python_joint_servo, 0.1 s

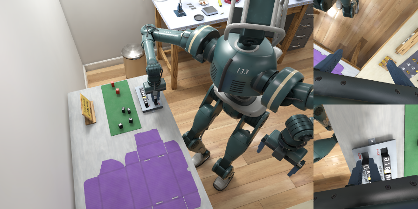R joints 52 75 -61 135 -102 91 -8, 308 -283 55, 0 0 -100, 91 -42 0, 17. L joints 15 109 4 128 117 -94 37, 292 356 240, 0 0 -100, 0 100 0, 110. Torso joints 393. Base. Camera 835 390 1031, -40 -50 -77, -75 66 -4
right.servo_j([0.909, 1.316, -1.070, 2.358, -1.779, 1.582, -0.138])
right.gripper.move(0.017)
left.servo_j([0.264, 1.907, 0.075, 2.233, 2.042, -1.634, 0.646])
left.gripper.move(0.110)
torso.move(0.393)
base.move(0.000, 0.000, 0.000)

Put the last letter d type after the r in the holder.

right.servo_j([0.898, 1.316, -1.077, 2.356, -1.795, 1.569, -0.140])
right.gripper.move(0.009)
